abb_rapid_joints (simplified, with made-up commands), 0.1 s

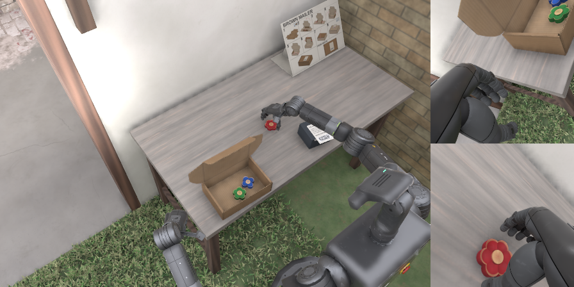R joints 79 23 -62 44 58 -55 11, 739 -242 813, 0 0 -100, 99 12 0, 80, tips 15 -1 124, 21 94 126, 4 94 125, -13 94 122, -27 92 108. L joints 44 65 -15 91 87 -82 -29, 497 419 911, 0 0 -100, -77 64 0, 40, tips 15 -19 124, 21 -74 125, 4 -74 126, -12 -75 121, -28 -77 109. Torso joints 216. Base. Camera -1 580 2153, 49 -32 -81, -59 -81 -3
T_ROB_R: MoveAbsJ [79.1,23.4,-62.1,43.8,57.6,-55.2,10.9], v10, fine, tool0;
T_ROB_R: g_MoveTo 79.8;
T_ROB_R: Set_thumb [15.0,-0.6,124.4];
T_ROB_R: Set_index [20.8,93.9,125.7];
T_ROB_R: Set_middle [3.7,94.4,125.2];
T_ROB_R: Set_ring [-12.6,94.3,122.0];
T_ROB_R: Set_little [-27.2,91.8,108.2];
T_ROB_L: MoveAbsJ [44.4,65.0,-15.1,91.3,87.5,-82.1,-29.0], v10, fine, tool0;
T_ROB_L: g_MoveTo 39.8;
T_ROB_L: Set_thumb [15.2,-19.3,124.3];
T_ROB_L: Set_index [20.7,-73.7,125.4];
T_ROB_L: Set_middle [3.8,-74.4,125.6];
T_ROB_L: Set_ring [-12.2,-74.8,121.2];
T_ROB_L: Set_little [-27.5,-76.8,109.2];
Set_torso [216.1];
Set_base [0.0,0.0,0.0];

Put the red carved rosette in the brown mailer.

T_ROB_R: MoveAbsJ [77.9,22.7,-62.0,42.4,57.4,-53.5,10.3], v100, fine, tool0;
T_ROB_R: g_MoveTo 79.3;
T_ROB_R: Set_index [20.8,94.1,125.6];
T_ROB_R: Set_middle [3.7,94.5,125.2];
T_ROB_R: Set_ring [-12.6,94.4,122.0];
T_ROB_R: Set_little [-28.0,95.4,106.5];
T_ROB_L: g_MoveTo 39.9;
T_ROB_L: Set_thumb [14.9,-18.7,124.3];
T_ROB_L: Set_index [20.6,-73.4,125.3];
T_ROB_L: Set_middle [3.8,-74.0,125.5];
T_ROB_L: Set_ring [-12.1,-74.2,121.2];
T_ROB_L: Set_little [-27.1,-77.3,109.1];
Set_base [0.2,0.0,0.0];
